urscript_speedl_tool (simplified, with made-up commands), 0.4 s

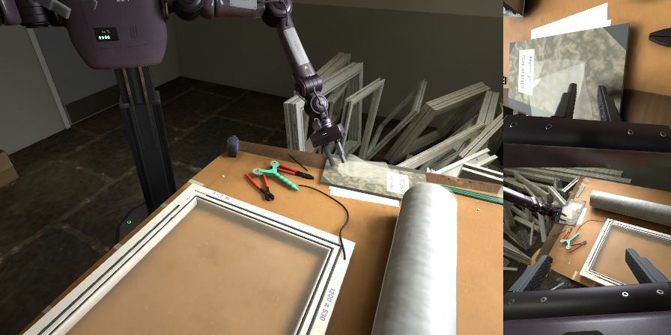R -364 95 718, 82 57 -2, -2 -1 -100, 110. L 303 608 892, 38 78 -50, -78 56 29, 30. Camera 649, 0 58 81, 100 0 0

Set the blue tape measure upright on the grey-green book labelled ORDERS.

right: speedl(in_tool([0.000, -0.001, 0.000, 0.00, 0.00, 0.00]), a=5)
right: rq_move(0)
left: speedl(in_tool([0.025, -0.008, -0.155, -0.02, 0.00, -0.02]), a=5)
left: rq_move(186)
